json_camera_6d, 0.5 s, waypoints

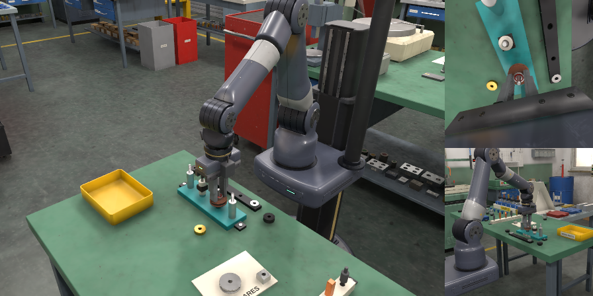R -10 120 976, 0 86 51, 74 -34 58, 21. Base. Camera 1475, 1 -86 -51
{"arm": {"position": [-0.010, 0.120, 0.976], "rotation": [-0.669, -0.377, 0.640, 0.743, -0.336, 0.579], "gripper": 0.021}, "base": [0.000, 0.000, 0.000]}

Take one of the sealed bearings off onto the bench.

{"arm": {"position": [-0.010, 0.108, 0.969], "rotation": [-0.669, -0.377, 0.640, 0.743, -0.335, 0.579], "gripper": 0.000}, "base": [0.000, 0.000, 0.000]}
